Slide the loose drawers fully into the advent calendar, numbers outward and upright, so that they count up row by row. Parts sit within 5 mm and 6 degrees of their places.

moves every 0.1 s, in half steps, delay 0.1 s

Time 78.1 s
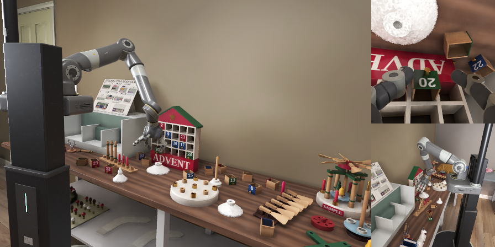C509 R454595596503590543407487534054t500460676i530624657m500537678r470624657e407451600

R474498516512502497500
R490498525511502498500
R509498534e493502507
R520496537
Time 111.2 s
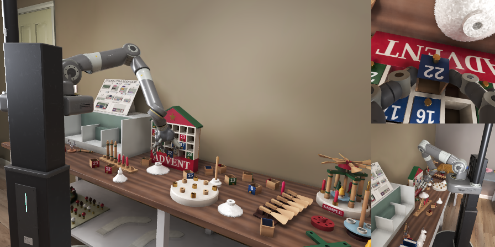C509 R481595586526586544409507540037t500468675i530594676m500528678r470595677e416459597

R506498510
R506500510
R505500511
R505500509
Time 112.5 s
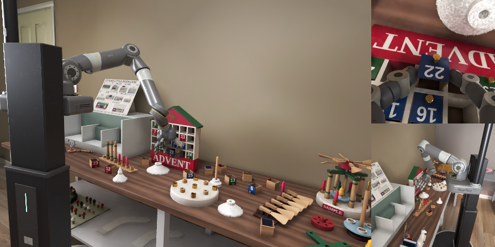C509 R483595590526586544409507540042t500466676i530594676m500531679r470595677e415459598

Rt500494500i500513494m500507499r500507497
Ri500517491m500506500r500522487
Rt500498500i500517490r500522486
Ri500516489m500501500r500522485
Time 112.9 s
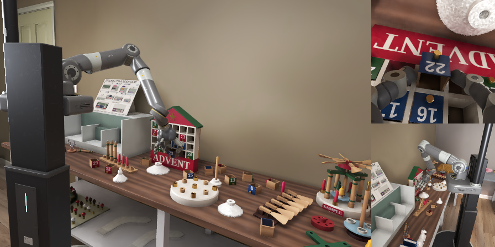C509 R483595590526586544409507540053t500461676i530609668m500537678r470610668e415459598

R498498501i500514490r500523480
R491500485i500510492r500512490
R480500468r500503497e503500498
R471500461i500502498r500497503e505502497
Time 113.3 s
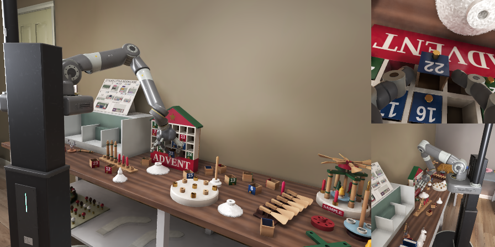C509 R481595587526586543409507540053t500461676i530621660m500537678r470628654e416459598

R468502468503496498500i500505496
R468506482506494499500
R470508497508492498500i500502498
R477506512508492498500
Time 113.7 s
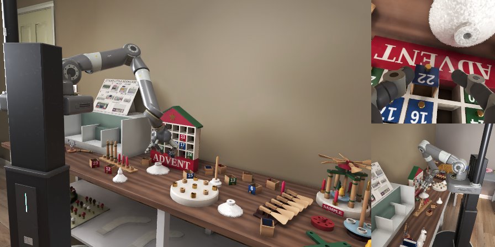C509 R475596582525585547408507538053t500461676i530625657m500537678r470625656e418460596

R484504519508492498500
R498502527
R514500534502498499500
R521498539
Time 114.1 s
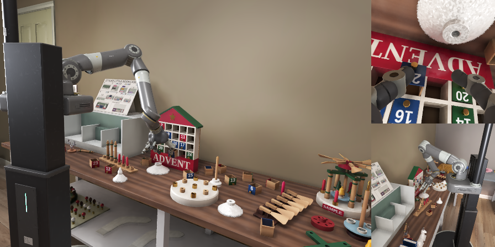C509 R474596588525582552406507534053t500461676i530624657m500537678r470625656e418460596

R521498534
R516498526
R510498517
hold
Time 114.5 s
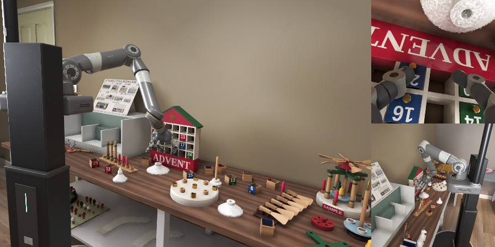C509 R477596594524582552406507534053t500461675i530624657m500537678r470625657e416460597

hold
R503500505t500498501
hold
Rt500495501m500502500
R492500491500500500500t500492501m500504500
R477498474498504501500t500491501
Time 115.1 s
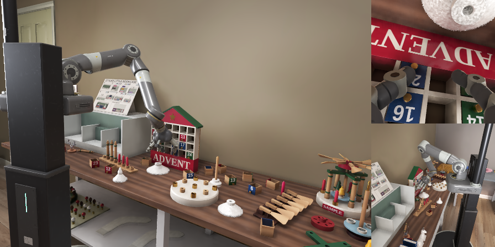C509 R477596594525582551406507534054t500461676i530624657m500538678r470625657e416460597

R462498465498512504500t500495500e487490506
R453496473498520504500t500500499
R449496489496526505500
R451498504497530507500t500502500
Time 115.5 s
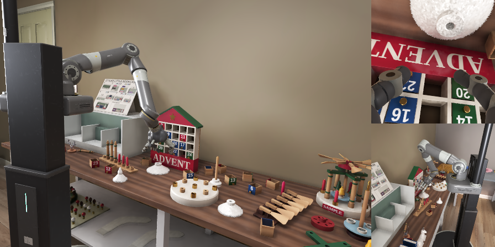C509 R467595588529584546412505547062t500456676i530624657m500541678r470625657e411456600

R453496512497532507500
R455496514495534508500
R455494518496534509500
R458494519498534508500
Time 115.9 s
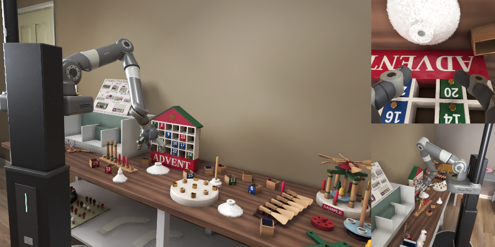C509 R458595590534586537425502566061t500457676i530624657m500541678r470625657e400449603

R460494520498534508500
R461494521500536507500
R464492525500536507500
R464492525500534507500
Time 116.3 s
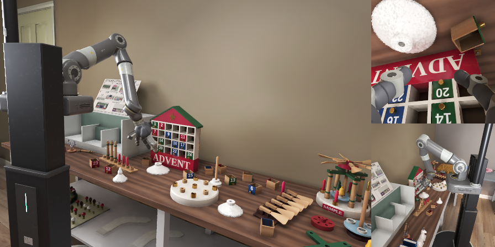C509 R449593595538589525448498585061t500457676i530624657m500541678r470625657e389443605

R464494525500534507500
R465494524500536504500
R465494526502534503500
R462496526503534505500
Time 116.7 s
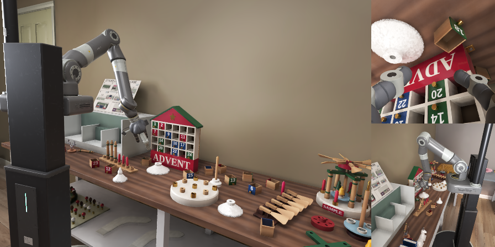C509 R442592600540590517470496595061t500457676i530624657m500541678r470625657e379438605

R466496525503534505500
R468498524503532505500
R474504523502528503500
R479512520501524502500
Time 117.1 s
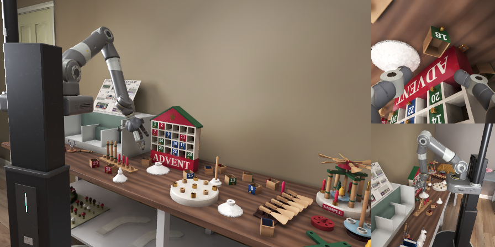C509 R434592605540591509495492600061t500457676i530624657m500541678r470625657e371436606

R489524516501518502500
R497536514501514502500
R502538508501510502500
R507534503
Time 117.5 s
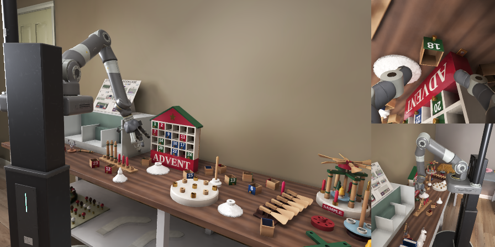C509 R432598608539592504509492599061t500457676i530624657m500541678r470625657e370443610

R507522500
hold
hold
hold
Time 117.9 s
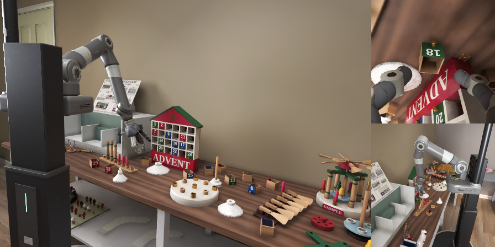C509 R433602608539592504510492599061t500457676i530624657m500541678r470625657e371446612

R507522500
R514544503
R517552504t500504499i500499501m500494499r500498502
R515550502502500499500t500503500i500500499m500497500r500499500
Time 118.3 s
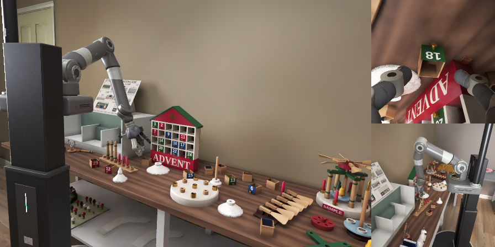C509 R435608609539592504510492599061t500457676i530624657m500541678r470625657e374453615

R513542499t500505499i500499501m500493499r500499501
R510530501t500512498i500494505m500483497r500494505
R506516501t500501500i500501499m500501500r500501499
Rt500498501
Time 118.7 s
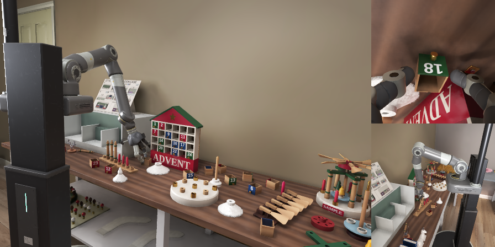C509 R438616609540592504510491599042t500465675i530621660m500529676r470621660e377460617

Rt500495501m500509502
R500500500t500503501m500497501
Rt500512500m500489500
Rm500488500
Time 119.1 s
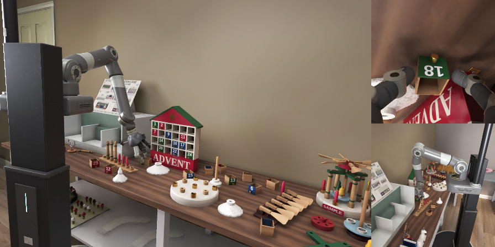C509 R438616609540592505509491599049t500463676i530624657m500535678r470624657e377460617

Rt500512500m500488500
Rt500509497i500497503m500483495r500497503
Rt500520492i500495505m500466486r500495505
Rt500529487i500493506m500454477r500493506
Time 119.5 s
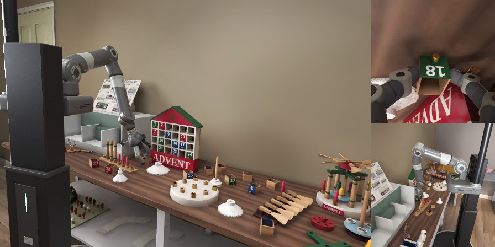C509 R438616609540592505509491599039t500468677i530623658m500530679r470623658e377460617

Ri500492506m500456478r500492506
Rt500532487i500492506m500454478r500492506
Ri500492506r500492506
Rt500531487i500492505r500492505
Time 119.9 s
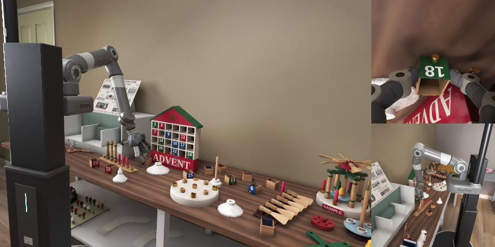C509 R438616609540592505509491599037t500469676i530613666m500529678r470613666e377460617

R500496500i500492505r500492505
R500482500i500492505r500492505
R500468500i500492505r500492505
R499460498i500492504r500493504
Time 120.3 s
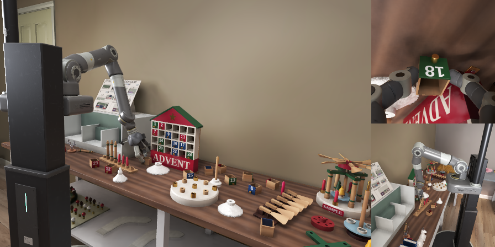C509 R438613609540592505510491599037t500469676i530603673m500529678r470603673e377457616

R497458499
R489460497
R481464495i500496501r500498501
R472468493
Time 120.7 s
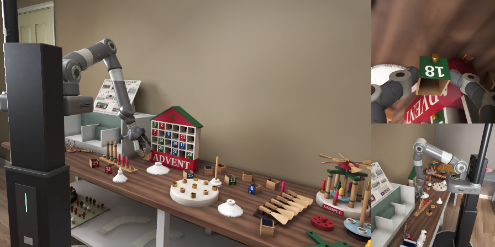C509 R435604608540592505509491599037t500469676i530597675m500529678r470599675e373448612

R471468494
R471468492500498500500
R476470487498496501500
R489472479498490501500
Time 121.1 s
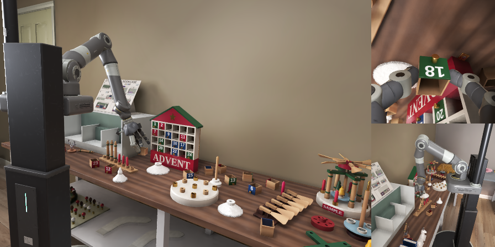C509 R429597606539592505508491599037t500469676i530594676m500529678r470598675e368441609

R504476469500482500500
R520482457501474502500
R532484450499468503500
R542490446499466503500
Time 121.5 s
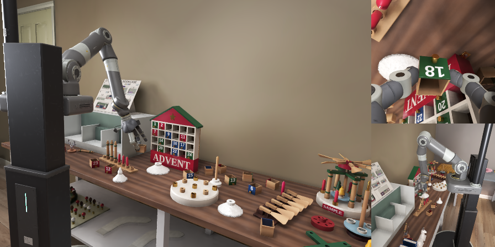C509 R432593599538592511492491599037t500469676i530594676m500529678r470598675e377436604

R546492446499464503500
R549494446499464503500
R552494447499464503500
R556494447499464503500
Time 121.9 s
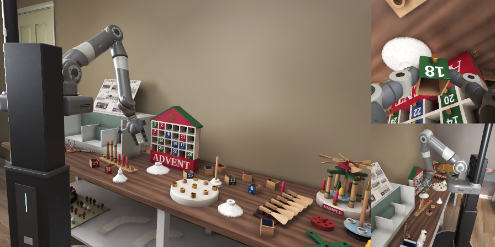C509 R443591586531593521462491592037t500469676i530594676m500529678r470598675e396434595

R560494444499464503500
R563492445499464503500e572504449
R567490445501464502500e564508451
R575490447500464500500
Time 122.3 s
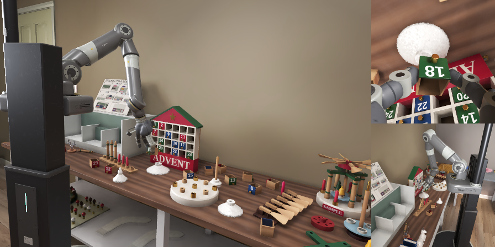C509 R457589575522593529438491578037t500469676i530594676m500529678r470598675e412435584

R582488447500464500500
R588486448502462499500
R592484451502464499500
R597482459503466498500
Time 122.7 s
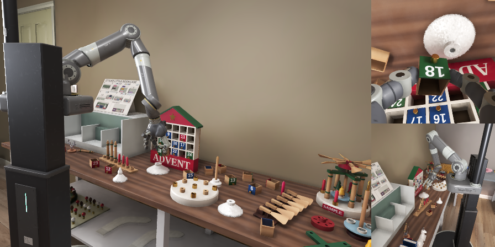C509 R476586563514593534419491557037t500469676i530594676m500529678r470598675e425439573

R597482471505470497500
R585484490505476497500
R573488512505482497500
R555494536
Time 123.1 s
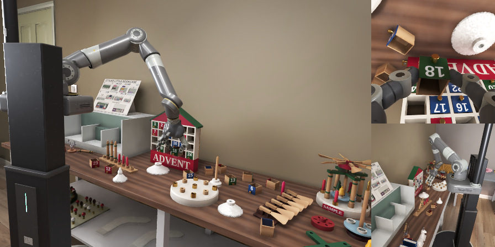C509 R495583561508591540409490540037t500469676i530594676m500529678r470598676e433446566

R543498551501498497500
R529498548
R519498535
R510498517
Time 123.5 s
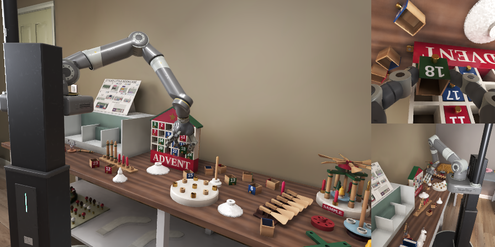C509 R502583570508591540408491539037t500469676i530594676m500529678r470598676e434449569

hold
R500500500
hold
hold
R501500502497498499500
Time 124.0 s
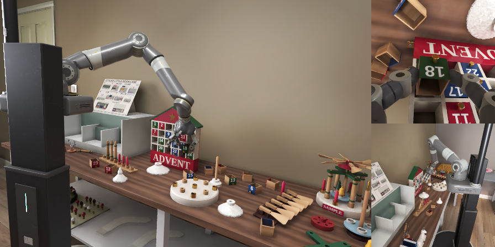C509 R503583571508591540408491539037t500469676i530594676m500529678r470598676e434449569

R503500505
R505500509
R506500510
R506500510
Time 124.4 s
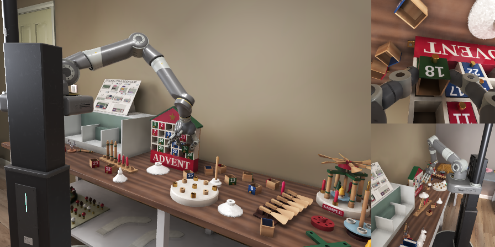C509 R504583573508592539408492538037t500469676i530594676m500529678r470598676e433449570

R504500510
R504500510
R506500510
R506500510
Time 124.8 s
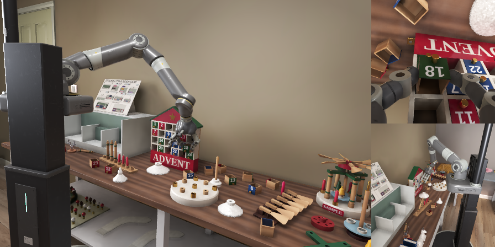C509 R505583575508592539408492538037t500469676i530594676m500529678r470598676e433450571

R505498509
R505498509
hold
hold
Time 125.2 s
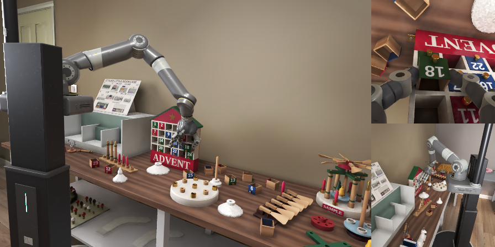C509 R506583576508592539408492538037t500469676i530594676m500529678r470598676e433451572

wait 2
R500500500t500524491m500464485r500499500
Rt500508498m500487497
Rt500499500m500501500r500501500
Rt500498500m500502500r500501500
Rt500497500m500502500
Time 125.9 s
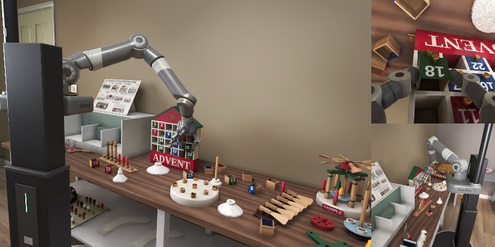C509 R506583576508592539408492538042t500467676i530594676m500532678r470598675e433451572

Rt500496500m500503500
Rt500493500i500513493m500506500r500513492
Rt500495500i500517491m500505500r500519488
Ri500522488m500503500r500520487
